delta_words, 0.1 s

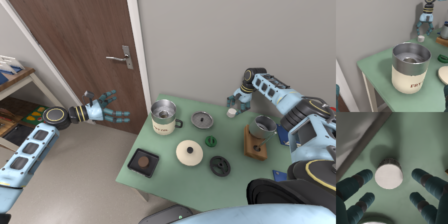R 392 568 517, -1 100 0, 44 0 -90, 50, tips 18 -33 131, 19 34 131, -19 33 131, -19 -33 131. L -202 417 397, 80 25 54, 56 -1 -83, 112, tips 19 80 122, 19 -79 122, -19 -80 122, -19 80 122. Base. Head -19 49. Camera 635, 0 76 65, 100 0 0

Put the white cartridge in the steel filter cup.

R right 2 away 2 cw 1 tipright 1 close 1i500500500m500501500r500500500 L right 0 tipaway 0t500500500i500501500m500501500r500500500 B500500500
